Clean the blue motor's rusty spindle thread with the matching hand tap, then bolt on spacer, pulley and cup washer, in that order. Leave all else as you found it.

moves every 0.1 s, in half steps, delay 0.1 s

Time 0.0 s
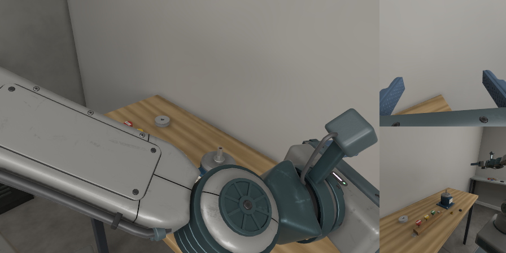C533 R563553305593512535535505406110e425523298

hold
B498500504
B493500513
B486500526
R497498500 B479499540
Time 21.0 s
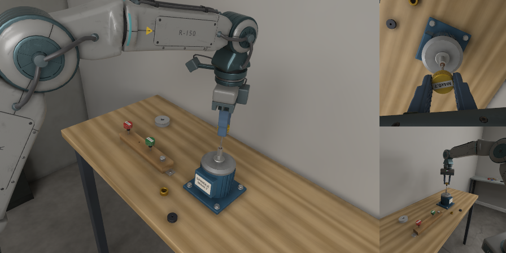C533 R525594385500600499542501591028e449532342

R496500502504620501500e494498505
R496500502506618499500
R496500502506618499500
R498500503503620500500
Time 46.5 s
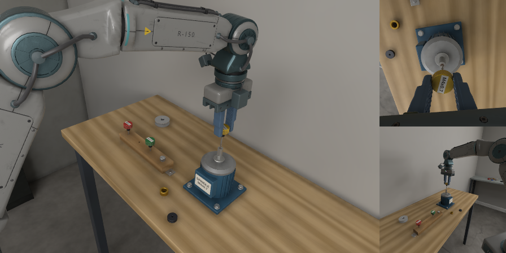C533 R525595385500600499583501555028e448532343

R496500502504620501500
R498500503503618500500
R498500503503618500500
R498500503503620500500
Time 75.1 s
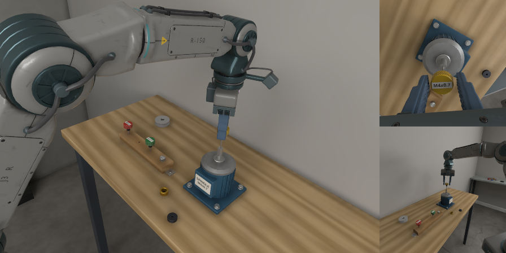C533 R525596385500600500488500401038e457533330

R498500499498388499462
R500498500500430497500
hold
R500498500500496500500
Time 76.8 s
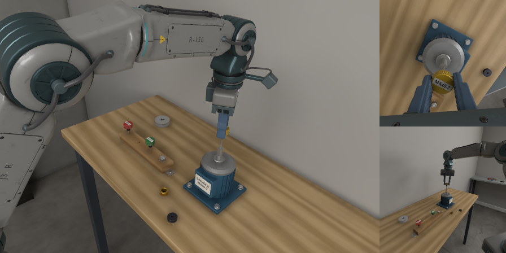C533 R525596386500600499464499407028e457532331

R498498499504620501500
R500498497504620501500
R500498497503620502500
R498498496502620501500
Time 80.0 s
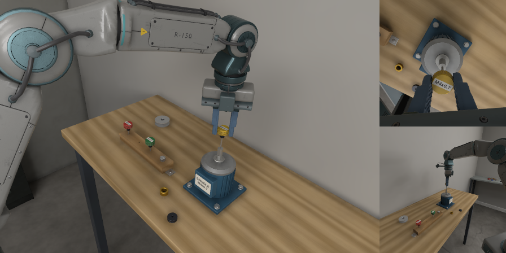C533 R525596385499600501600501494028e446532347

R498498503497378498500
R498498503498378499500
R496498502498378499500
R496498502498380499500
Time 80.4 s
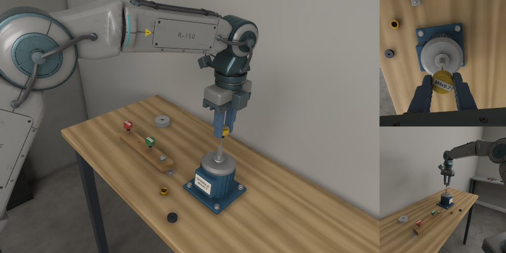C533 R525596385500600500567500574028e449532343

R496498502498380499500
R494498501498378499500
R494498501498378499500
R496498499497380500500
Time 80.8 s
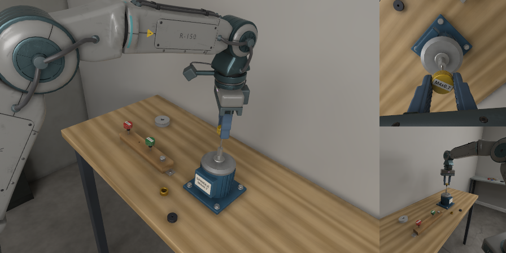C533 R525596386500600501486499599028e450531340

R496498499496380499500e513502482
R494498498496378499500
R494498498497378498500
R497498498497380498500
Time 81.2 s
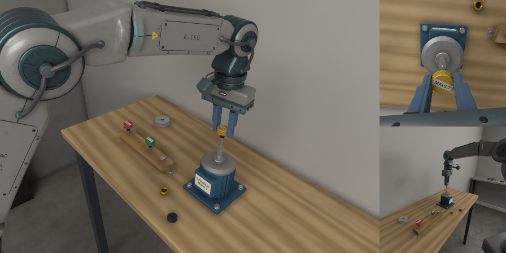C533 R525596386500600501414499551028e452532337

R497498498497380498500
R497498498495378496500
R497498498496378495500
R497498498498380496500
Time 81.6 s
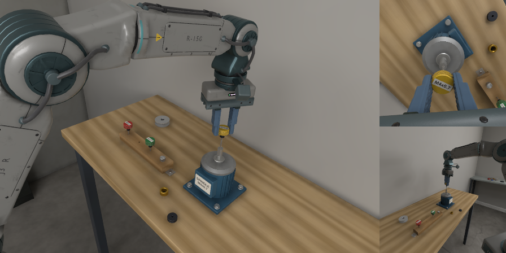C533 R525596386499600500406499466028e454532334

R497498498500380497500e511502478
R498498499498380496500
R498498499498378496500
R498498499500378497500
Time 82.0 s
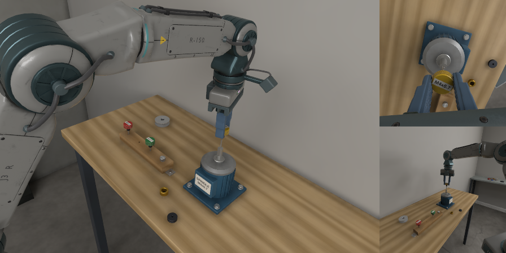C533 R525596386500600500466500406028e457533331

R498498499498380499500
R498498499498390499500
R498498499498430499500
R498498499498482499510
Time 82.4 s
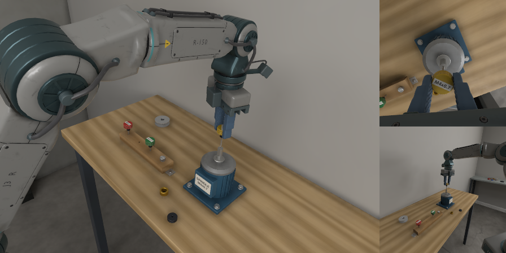C533 R525596385499600501546501411028e459533327

R498498499500544500500
R500498500500594500500
R500500500502616501500
R500500500502618501500e492496511
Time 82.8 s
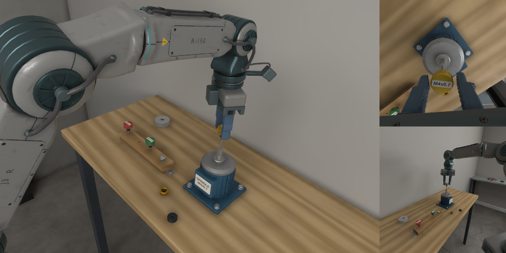C533 R525595385500600500507500400038e458533328

R500500500502620501500
R502500501502620501500
R499500502502618501500
R500500500502618501500
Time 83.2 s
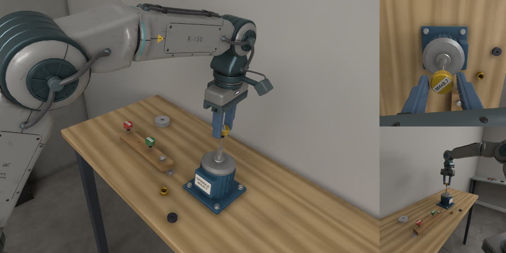C533 R525595386500600500427500431038e456532331

R500500500503620502500
R500500500503620502500
R500498500502620501500
R500500500502618501500
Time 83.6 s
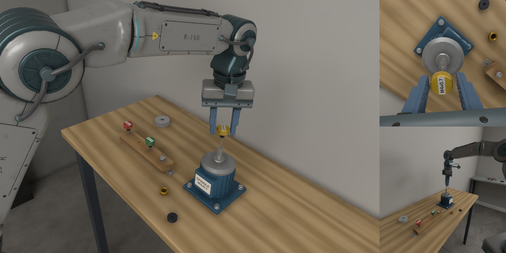C533 R525595385500600500401500513038e453532335

R500500500502618501500
R500500500503620502500e496500509
R500500500503620502500
R500500500502620501500
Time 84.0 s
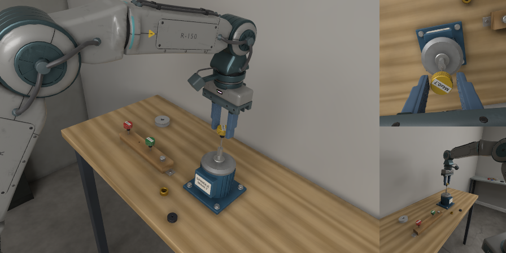C533 R525595386500600501447500585038e451531338

R499500502502618501500
R499500502502618501500
R501500498502620501500
R500500500502620501500
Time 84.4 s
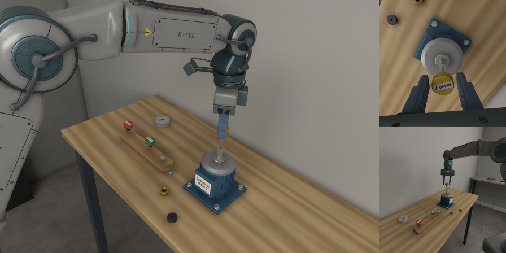C533 R525595386500600500532500595038e449532341

R500500500503618500500
R500500500503618500500e494500508
R500498500502620501500
R500498500503620502500
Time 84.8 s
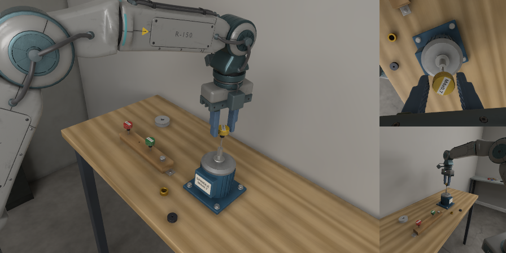C533 R525595386500600500593500536038e448532344

R500500500503618500500
R498500499503618500500
R500500500502620501500
R500500500502612501462
